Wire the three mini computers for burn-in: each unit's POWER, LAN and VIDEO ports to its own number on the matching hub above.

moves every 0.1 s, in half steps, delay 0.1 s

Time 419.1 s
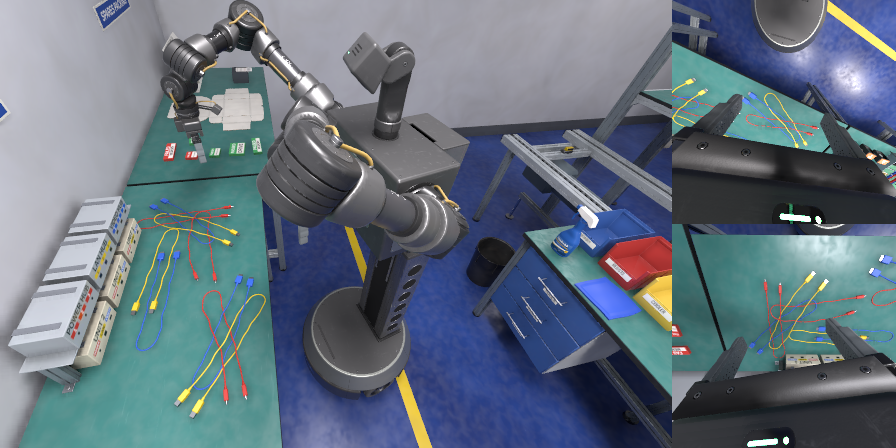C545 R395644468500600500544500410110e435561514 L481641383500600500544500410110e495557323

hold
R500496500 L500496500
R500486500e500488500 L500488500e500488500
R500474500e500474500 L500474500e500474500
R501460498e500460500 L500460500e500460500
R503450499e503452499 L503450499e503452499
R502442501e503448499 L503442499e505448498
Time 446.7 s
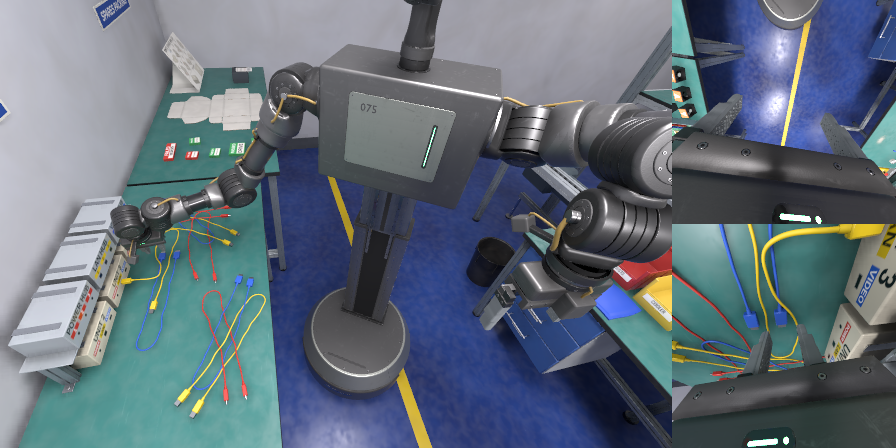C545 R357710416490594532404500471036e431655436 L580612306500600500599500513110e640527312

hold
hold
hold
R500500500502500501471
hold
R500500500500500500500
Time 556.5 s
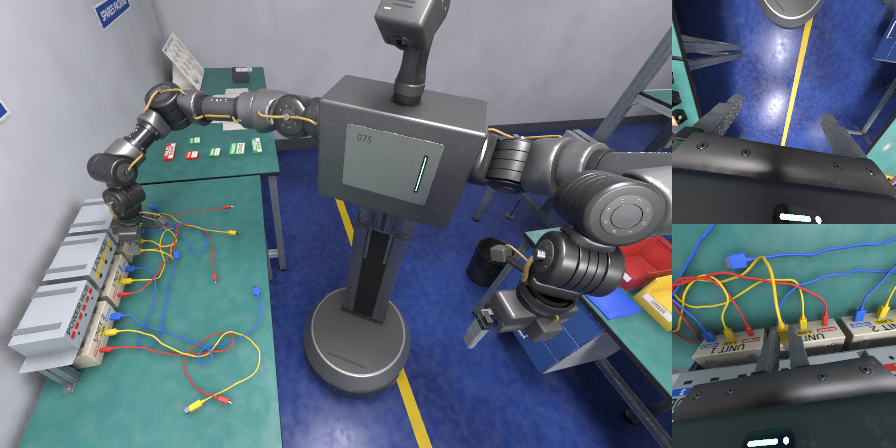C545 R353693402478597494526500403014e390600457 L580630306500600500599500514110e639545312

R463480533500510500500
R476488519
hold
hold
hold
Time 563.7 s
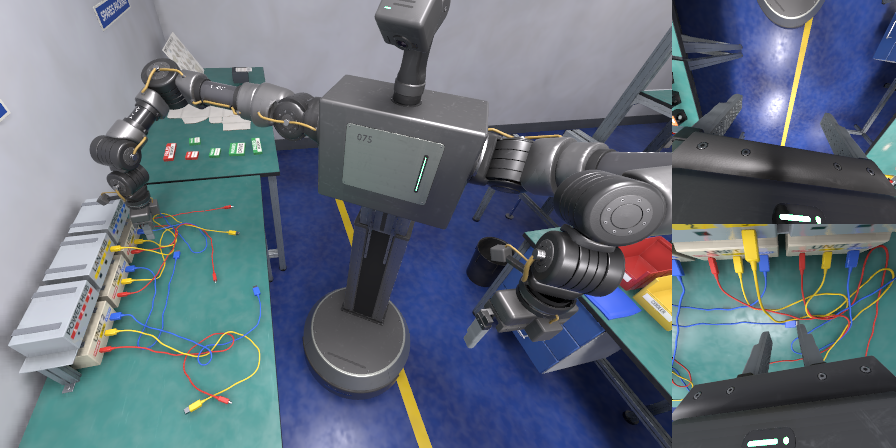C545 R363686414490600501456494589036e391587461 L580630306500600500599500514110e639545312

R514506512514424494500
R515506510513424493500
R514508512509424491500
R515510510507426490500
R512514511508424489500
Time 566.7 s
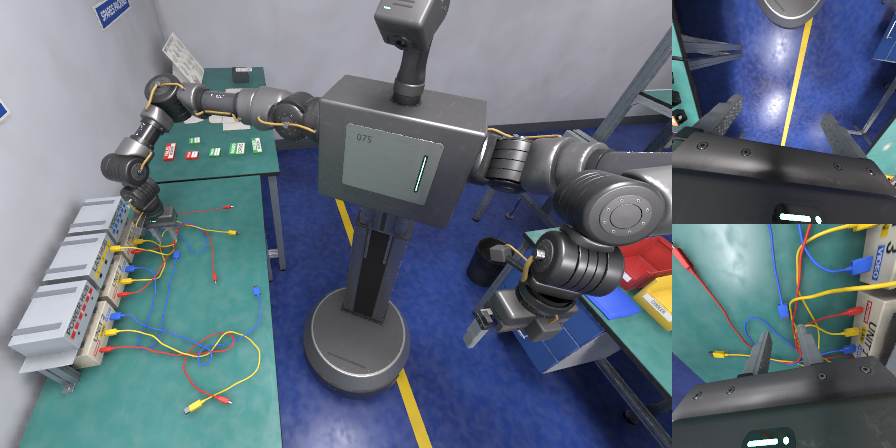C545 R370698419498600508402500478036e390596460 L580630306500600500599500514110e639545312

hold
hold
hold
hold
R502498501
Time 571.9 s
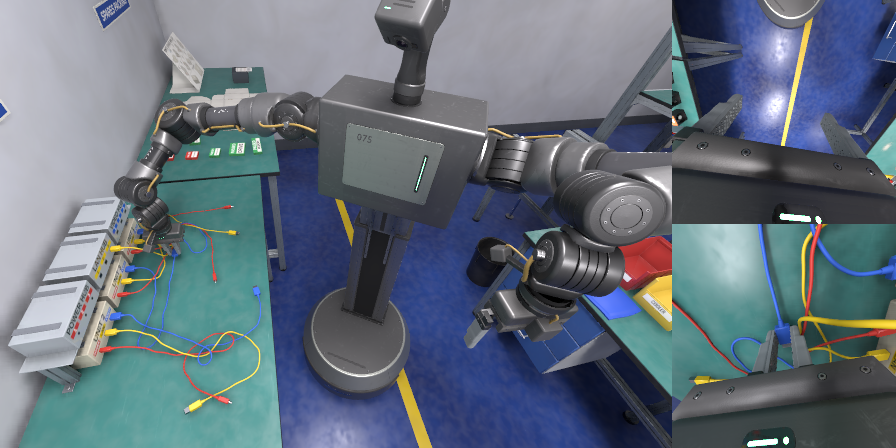C545 R369716419498600508402500480019e392612458 L580630306500600500599500514110e639545312

hold
hold
R500512500
R500522500
R500524500
R500518500
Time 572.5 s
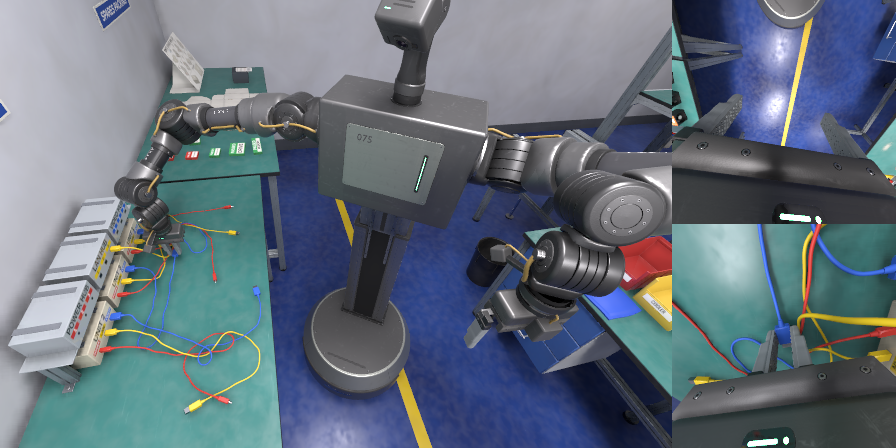C545 R369718420498600509402500480019e392613458 L580630306500600500599500514110e639545312

hold
R500502500
hold
hold
R500500500500500500517
hold
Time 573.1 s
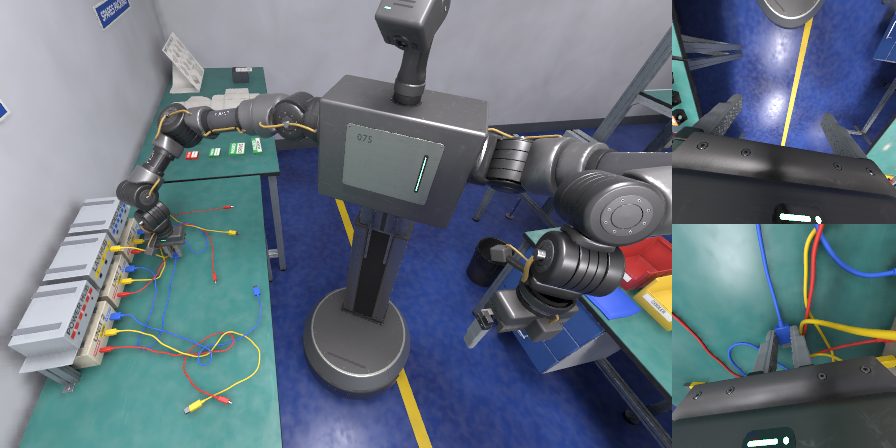C545 R369720419498600509402500480019e392615457 L580630306500600500599500514110e639545312

hold
hold
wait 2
R501490498
R500474500
R500454500
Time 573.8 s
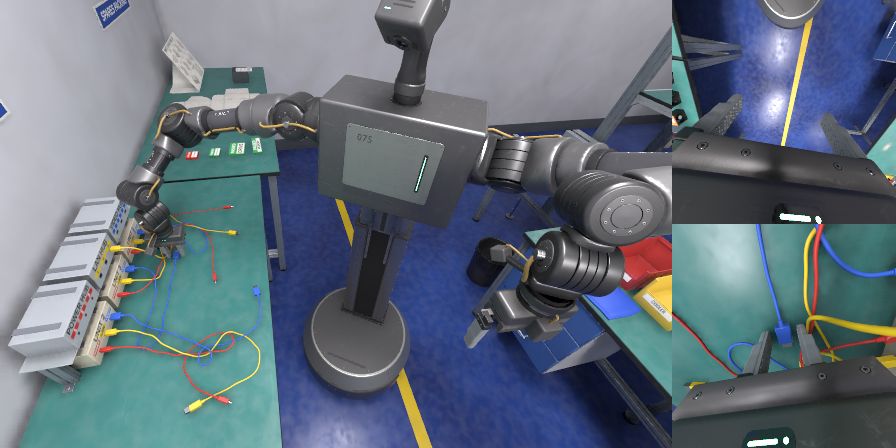C545 R369720419498600509402500480036e392615457 L580630306500600500599500514110e639545312

R500442500
R500448500
R502470501
hold
hold
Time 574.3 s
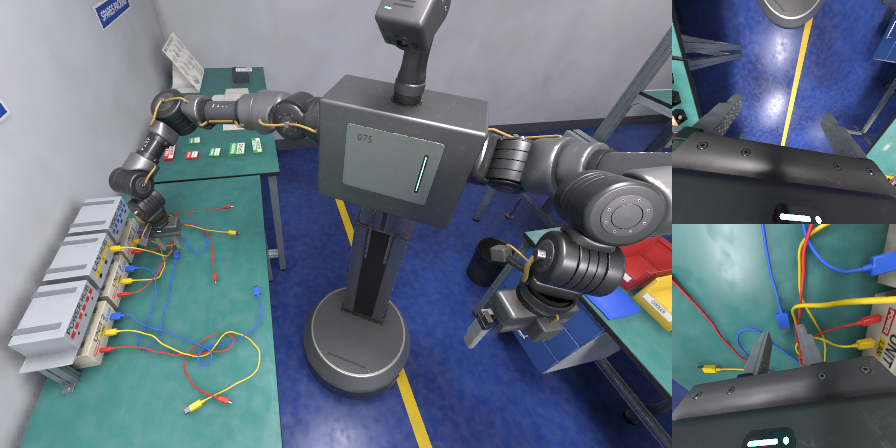C545 R369709419498600508402500480036e391606459 L580630306500600500599500514110e639545312

hold
R500474500500500500494
R500446500
R500428500
R502434501
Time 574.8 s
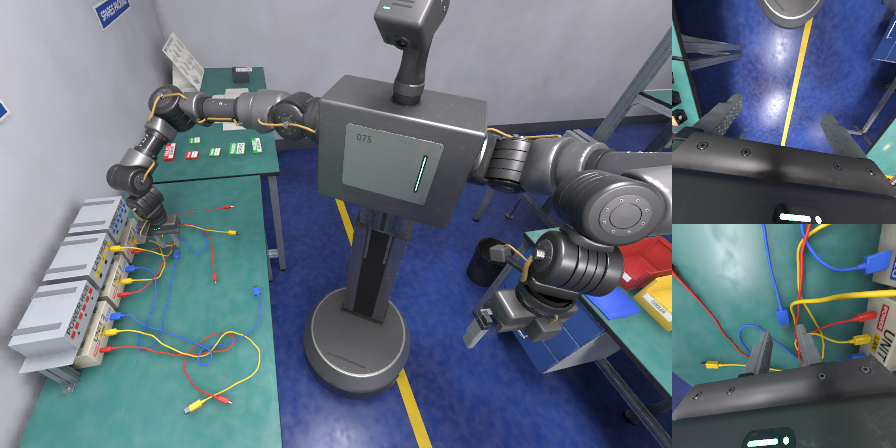C545 R369705419498600509402500480030e391601460 L580630306500600500599500514110e639545312

R502458501508500502500
R504486502515500501500
R505506503520500501500
R504510502519498503500e497550471
R503536499514498503500e499542472
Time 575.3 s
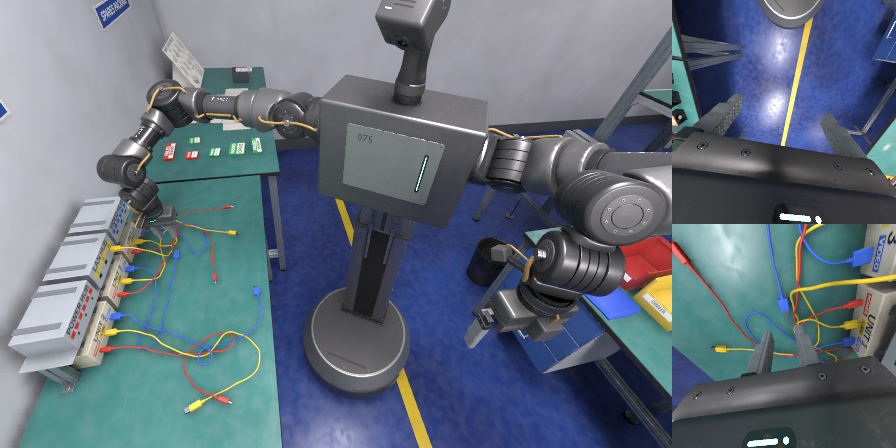C545 R370696420497599516402500480030e390601459 L580630306500600500599500514110e639545312

R501564498e503550477
R502584501e506554480
R501586503e508554484
R500566500e508542489
R500542500
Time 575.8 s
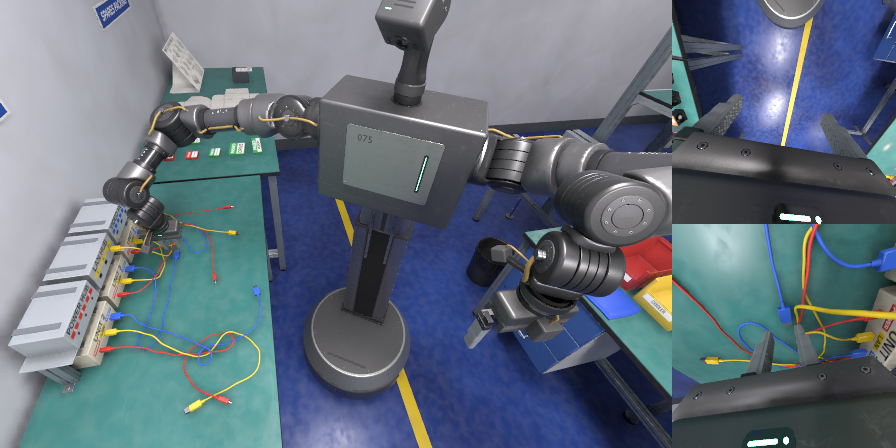C545 R370711420496597522402501479030e391613453 L580630306500600500599500514110e639545312

R500520500
R501510498
hold
R500500500
hold
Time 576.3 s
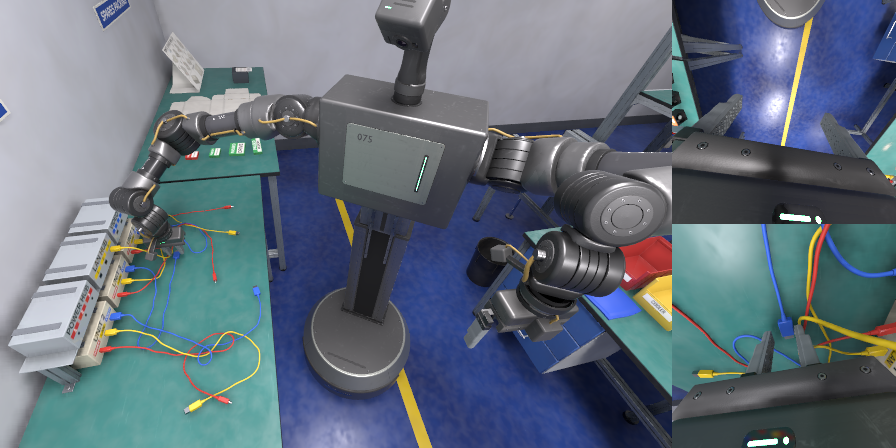C545 R370717420496597522402500479030e392618451 L580630306500600500599500514110e639545312

hold
hold
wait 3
R502500501
hold
hold
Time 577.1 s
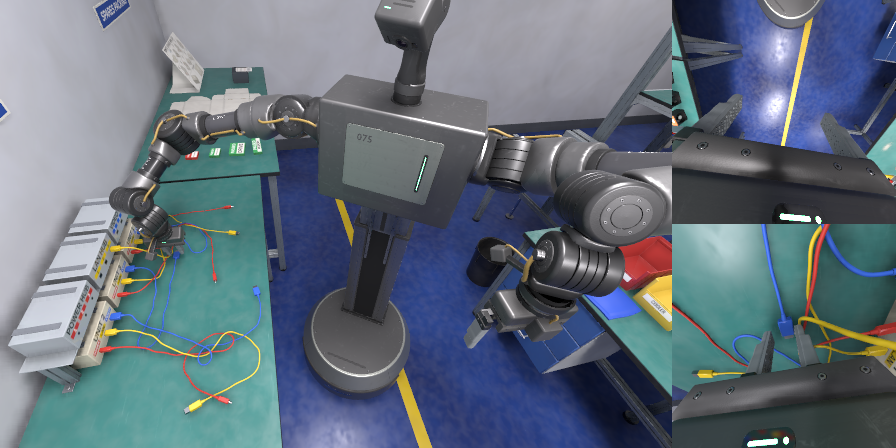C545 R370717420496597522402500479030e392617452 L580630306500600500599500514110e639545312

hold
R500502500
R500504500
R501506498
R501506498
R500506500
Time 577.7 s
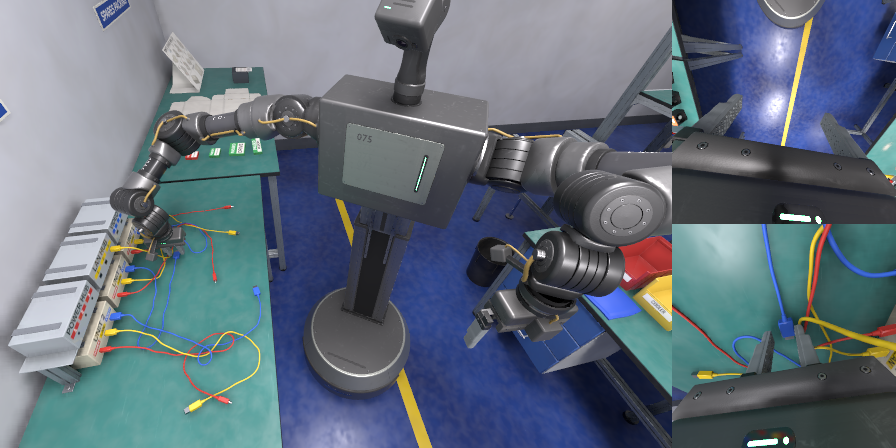C545 R370718420496597522402500479030e392618451 L580630306500600500599500514110e639545312

R500506500
hold
R500502500
hold
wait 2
R500482500
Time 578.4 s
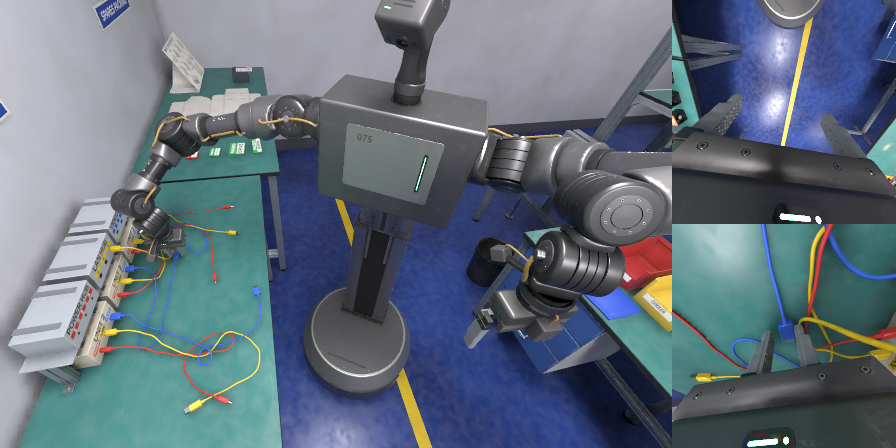C545 R370719420496597522402500479030e392619451 L580630306500600500599500514110e639545312

R500466500
R500454500
R502458501
R500470500
hold
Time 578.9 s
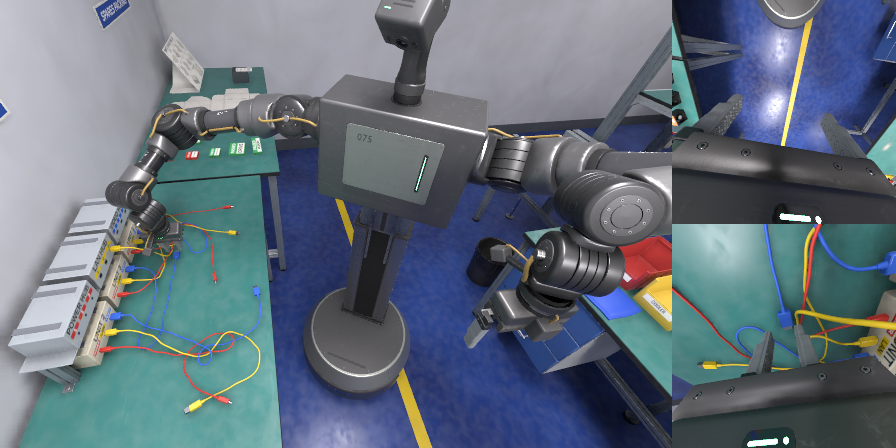C545 R370710420495597522402500479030e391613453 L580630306500600500599500514110e639545312

hold
hold
hold
R502500501500500500506
hold
hold
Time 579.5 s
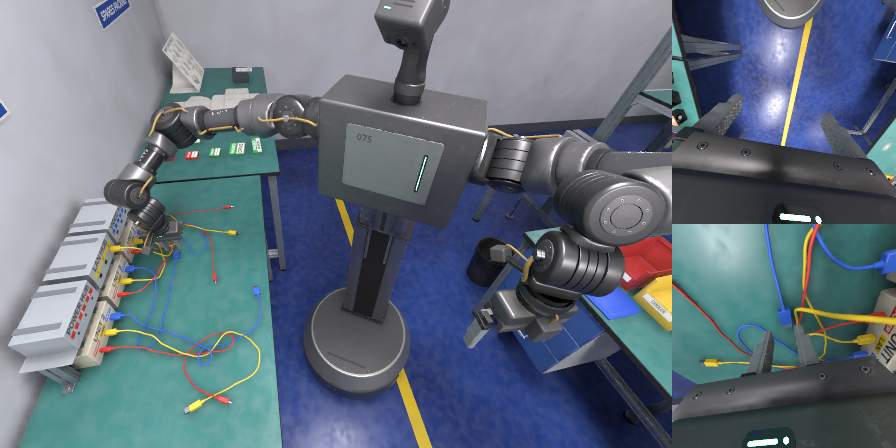C545 R370710420496597522402500479030e391613453 L580630306500600500599500514110e639545312

hold
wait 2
R500468500
R500438500
R498418499
R506422501
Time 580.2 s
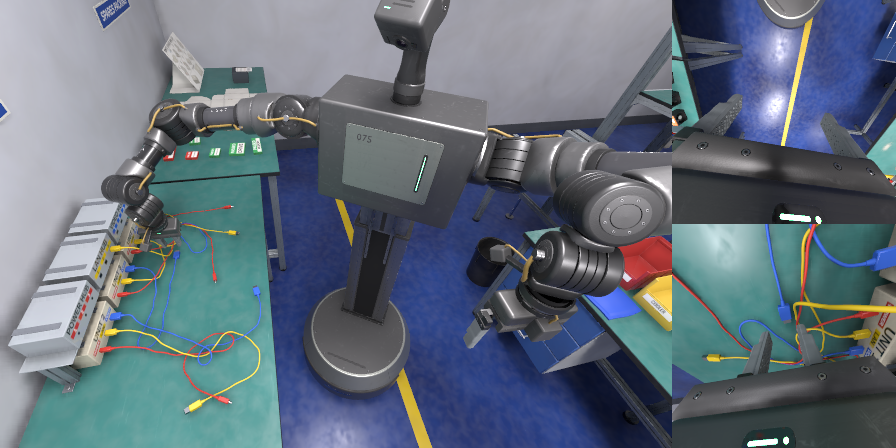C545 R370704420495597522402500479036e390609454 L580630306500600500599500514110e639545312

R534426509498500499500
R568432517496500498500
R596438523494498499500
R611446526494498499500
R608454527495500497500
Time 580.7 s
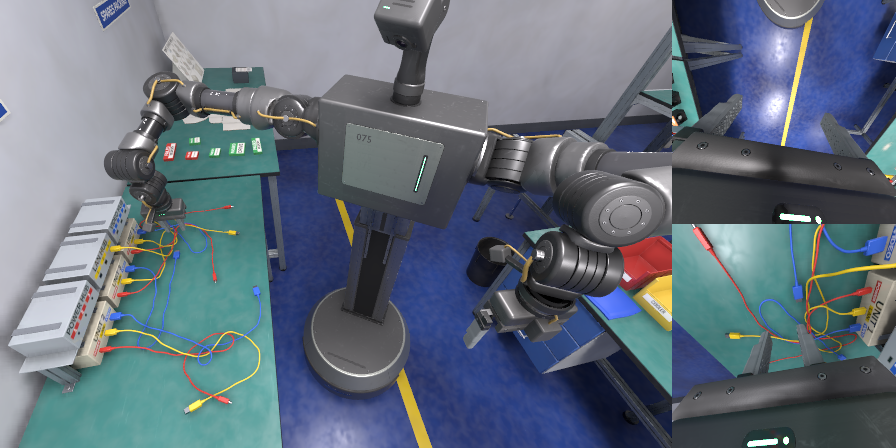C545 R381687422495598520402499479036e390592461 L580630306500600500599500514110e639545312

R594464522496500495500
R558478514
R524494506
hold
hold
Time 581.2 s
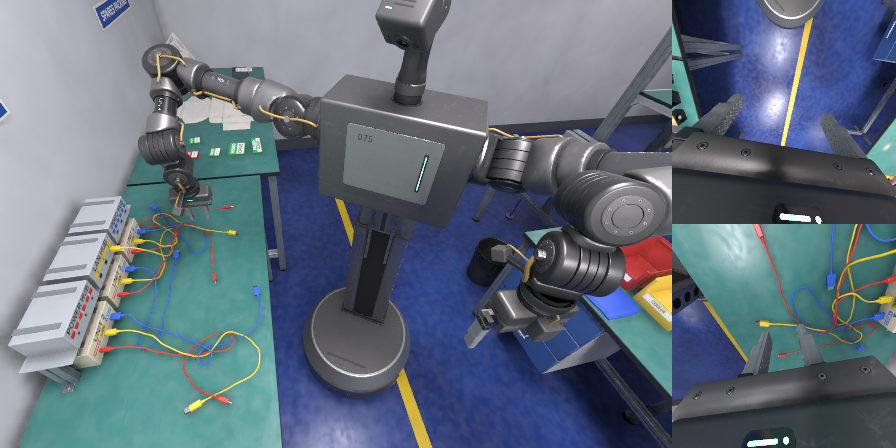C545 R399679426496598517402499478036e392579465 L580630306500600500599500514110e639545312

hold
hold
hold
R502508501e501514503 L500510500e500510500
R500526500e501530503 L500526500e500526500
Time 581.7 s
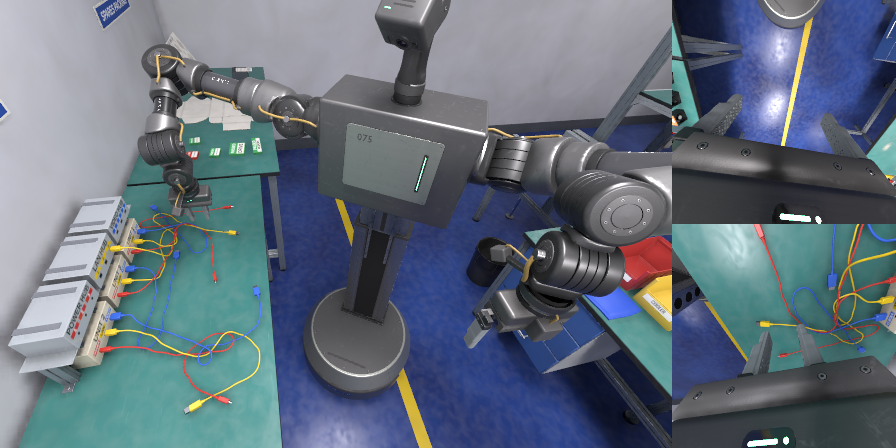C545 R399679426496599517402500478036e392579465 L580630306500600500599500514110e639545312

R500544500e498544499 L500544500e501542498
R500554500e497552496 L500554500e500550496
R501550498e499548497 L500550500e499548497
R501546498e500546500 L500546500e500546500
R500544500e500544500 L500544500e499546502
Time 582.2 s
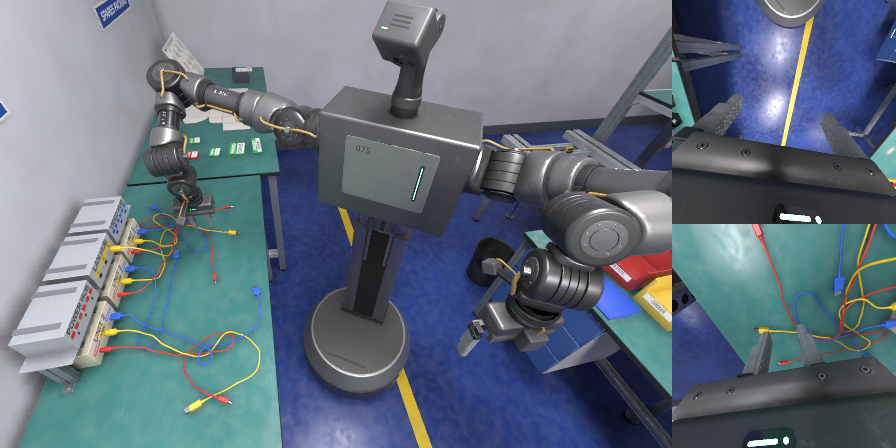C545 R399689426496599517402500478036e392589465 L580640306500600500599500514110e639554311

R499538502e502542501 L502538501e501542503
R499526502e501530503 L502526501e502532505
R500508500 L500508500
hold
hold
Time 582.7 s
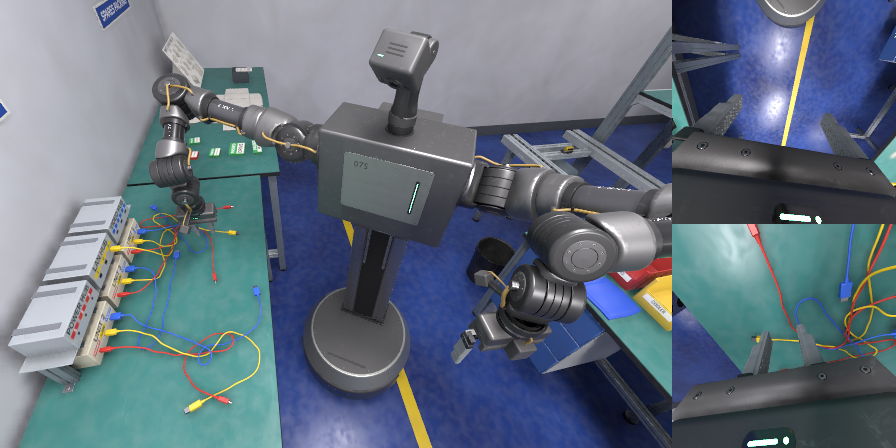C545 R399697426496599517402500478036e393597465 L580647306500600500599500514110e640562312

hold
hold
hold
Re499488493
Re498474486
Re499464481
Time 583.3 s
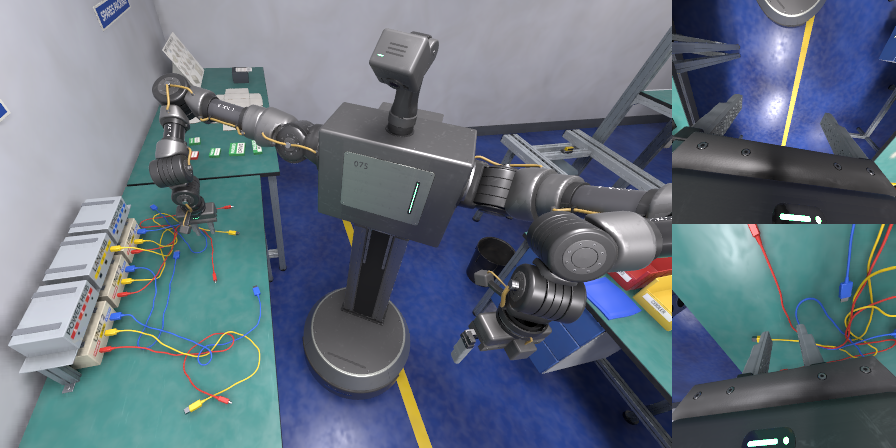C545 R399697426496599517402500478036e392597465 L580647306500600500599500514110e639562312

Re499462475
Re500456470
Re501452464
Re502448458
Re503448452
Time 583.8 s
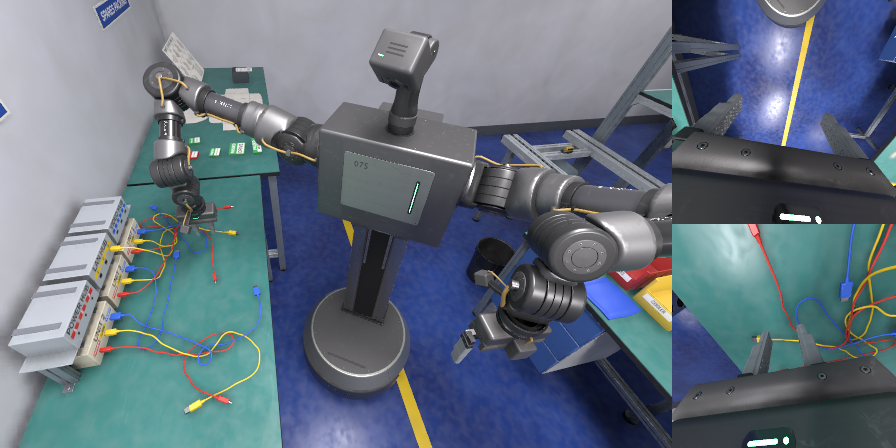C545 R399697426496598517402500478036e392587458 L580647306500600500599500514110e639562312

Re504446444
Re506448440
Re508452437
Re511454431
Re511462431
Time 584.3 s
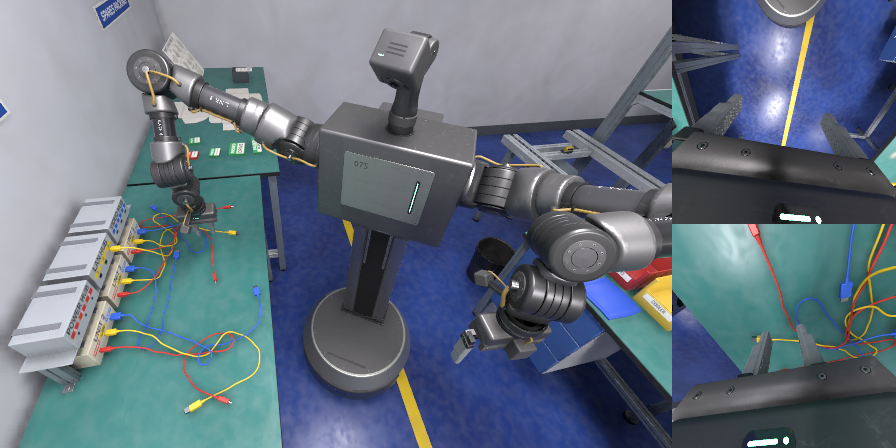C545 R399697426496598517402500478036e393575444 L580647306500600500599500514110e639562312

hold
hold
hold
hold
hold
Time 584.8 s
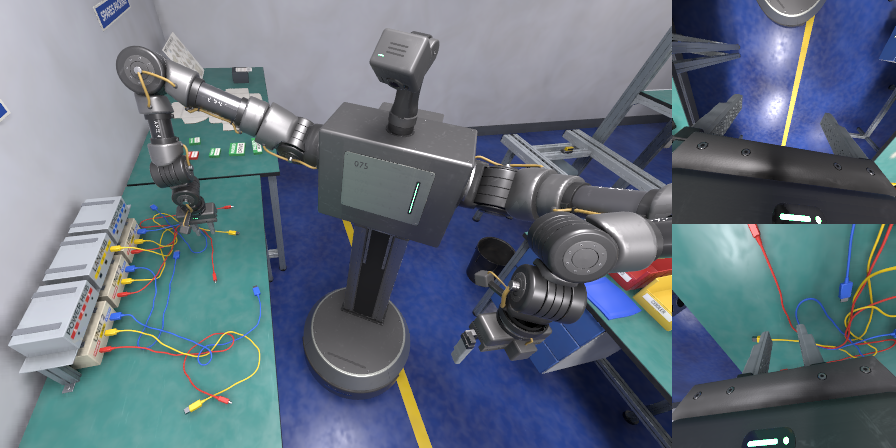C545 R399697426496599517402500478036e394570436 L580647306500600500599500514110e639562312

R494500499
R464498490498500499500
R430494484496502500500e503492506
R399492477492502498500e503494511
R388490473489500499500e501502512
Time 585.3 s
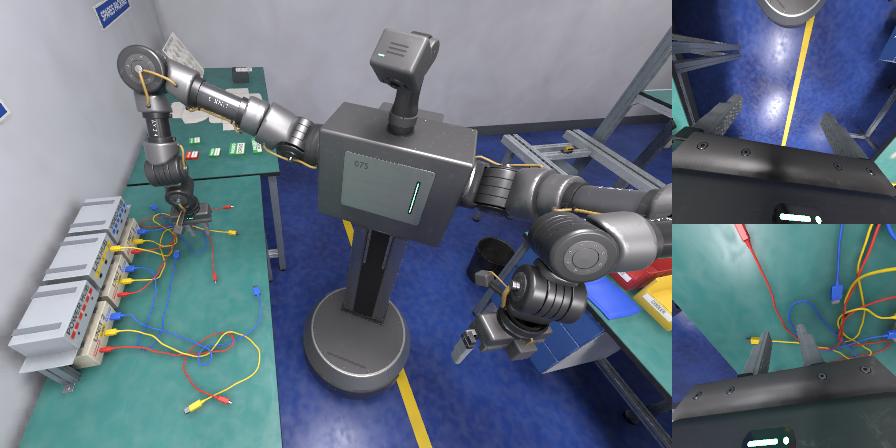C545 R393696425497599516402500479036e395570437 L580647306500600500599500514110e639562312

R391492475490500497500e495512509
R406496478492500498500e492518503
R442524486e486534497
R476554494497500501500e479552496
R497574501
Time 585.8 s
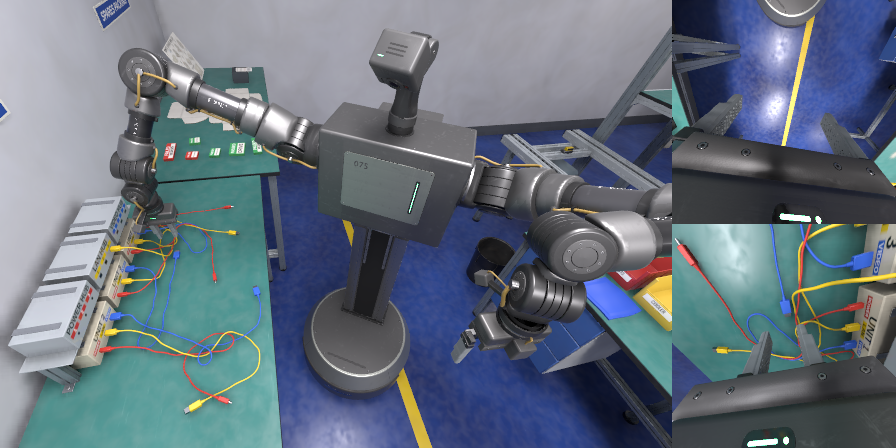C545 R370696419499600509402501479036e393573438 L580647306500600500599500514110e640562312

R500572500
R502548501
hold
hold
hold
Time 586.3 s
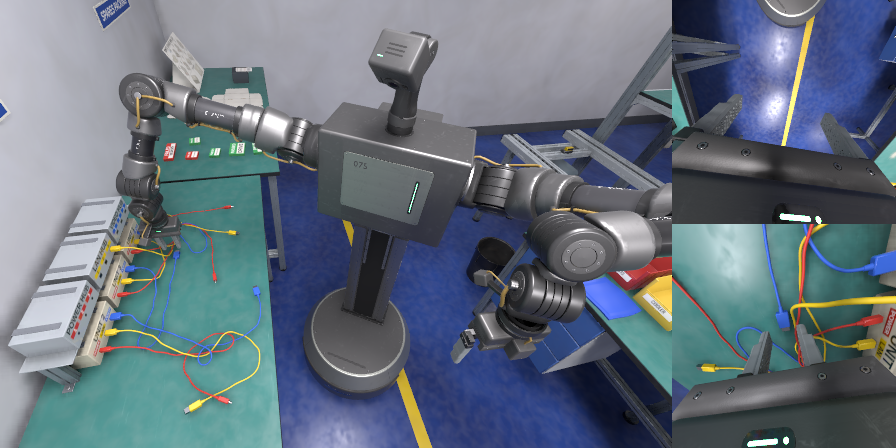C545 R369710420499600508402500479036e389585437 L580647306500600500599500514110e639562312

hold
R500474500500500500494
R498448499
R500430500
R502432501
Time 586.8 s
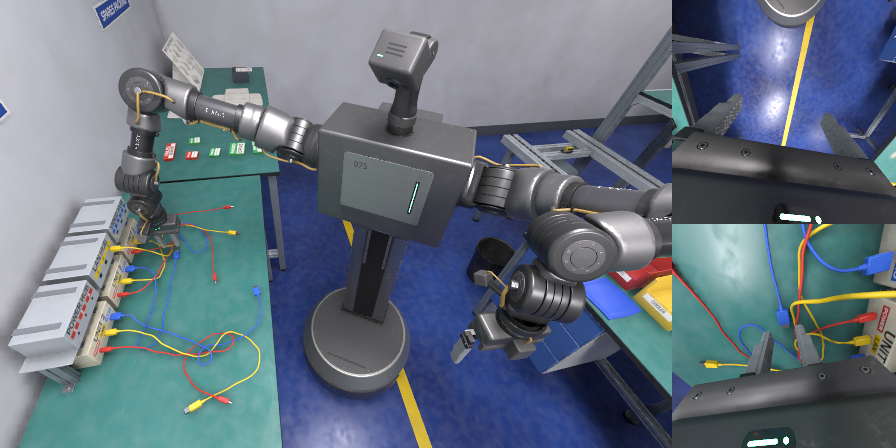C545 R369705419498600508402500479030e391580438 L580647306500600500599500514110e639562312

R506458501
R504492500
R504538502
R500570500
R499588502
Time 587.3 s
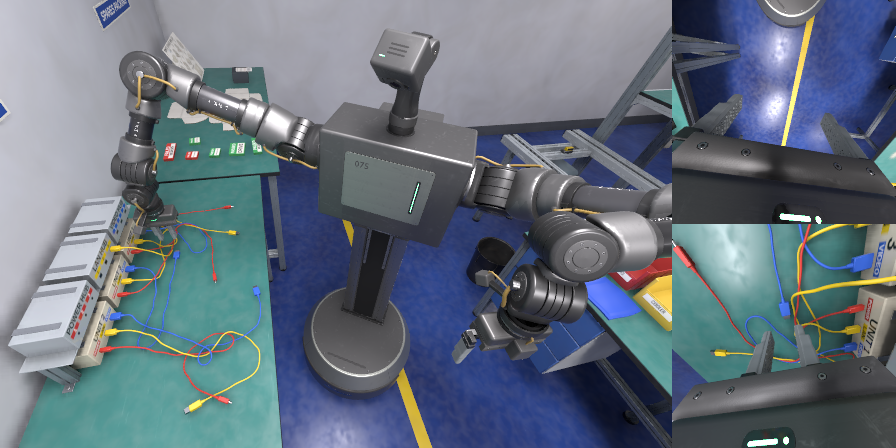C545 R370698419498600508402500479030e393575438 L580647306500600500599500514110e639562312

R498584499
R502566501
R502540501
R502520501
R501508498
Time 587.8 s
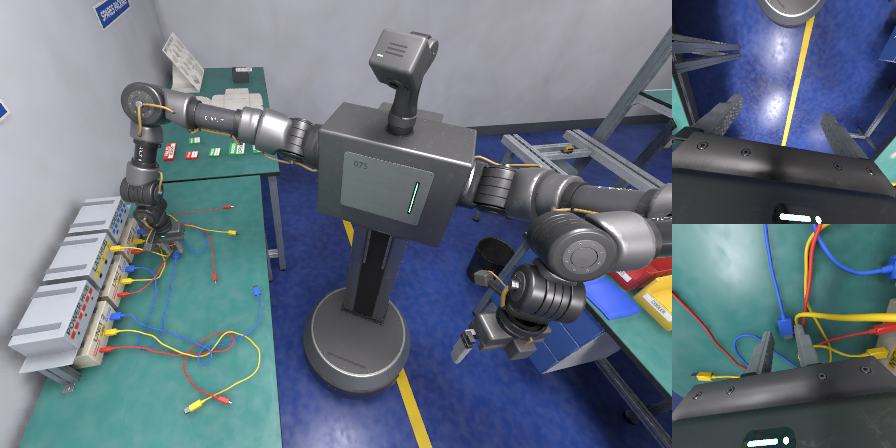C545 R370716420499600509402501479030e388591437 L580647306500600500599500514110e639562312

hold
hold
R500500500
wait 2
R500504500
R498506499500502500500
R498512499
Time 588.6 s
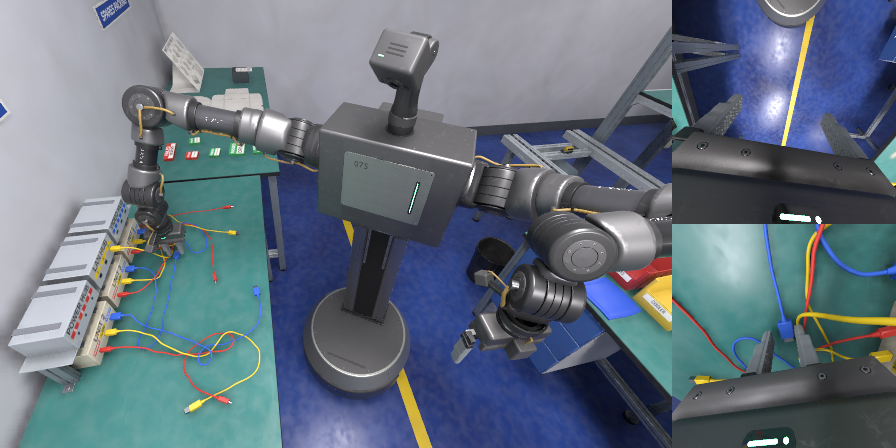C545 R370717419498600508402500479030e388592437 L580647306500600500599500514110e639562312

R499514502
R501514503
R500510500
hold
hold
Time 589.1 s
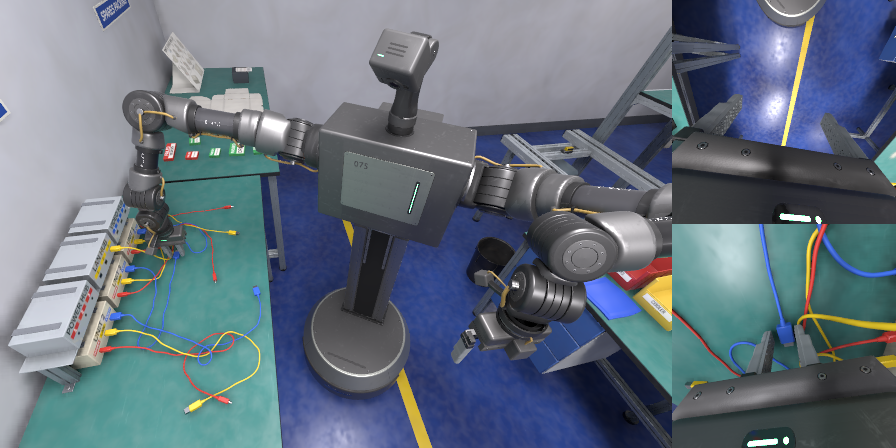C545 R370720420498600509402500480030e387595436 L580647306500600500599500514110e639562312

hold
R500500500500500500470
hold
hold
hold
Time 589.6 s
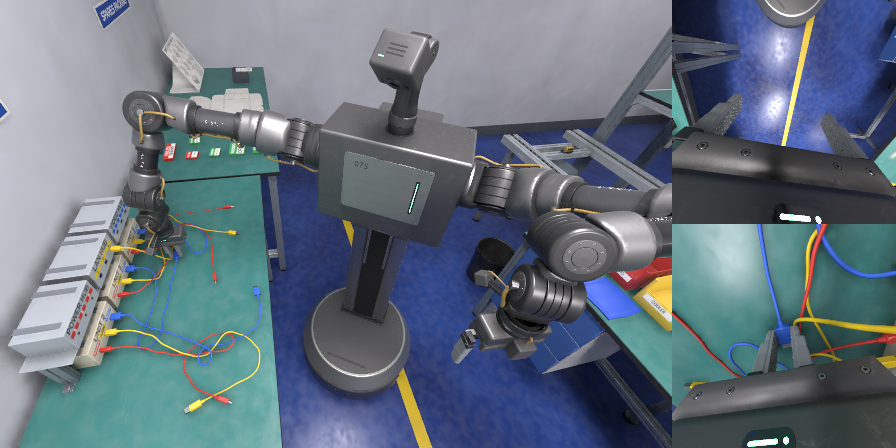C545 R370720419498600508402500480019e387595436 L580647306500600500599500514110e639562312

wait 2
R502496501
R502490501
R502482501
R500476500
R500478500
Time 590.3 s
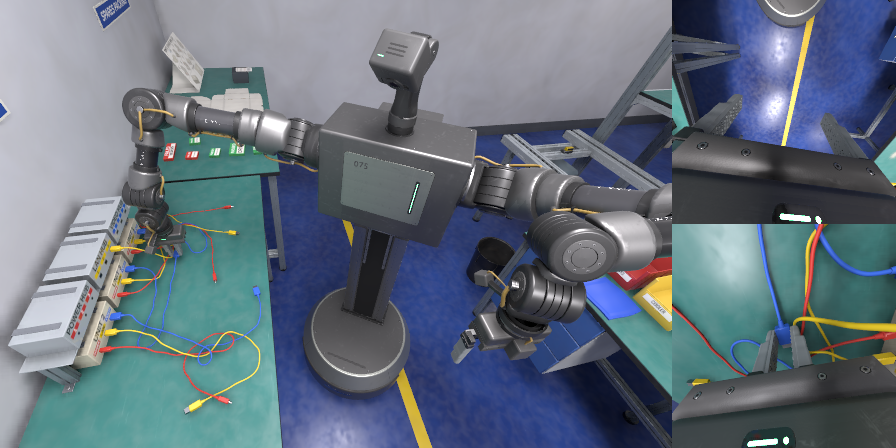C545 R370718420498600508402500480019e387593437 L580647306500600500599500514110e639562312

hold
hold
hold
hold
hold
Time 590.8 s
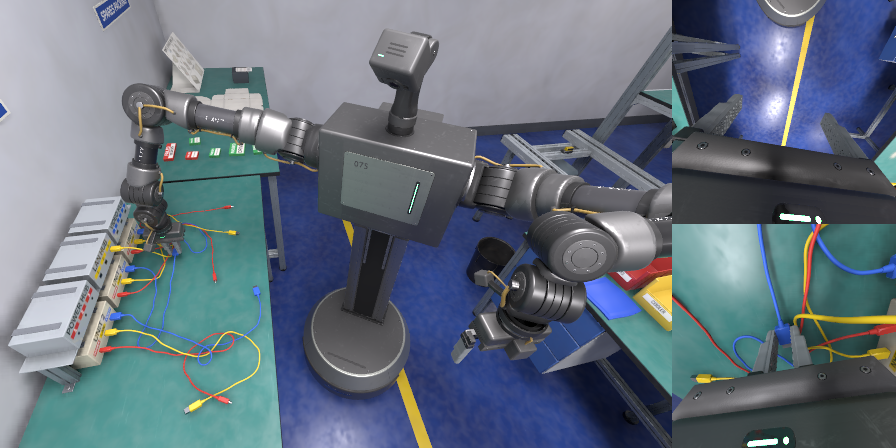C545 R370716420498600509402500480019e388591438 L580647306500600500599500514110e639562312

R501486498
R501468498
R501442498
R502422501e520428501
R502410501
R499408502500498500500
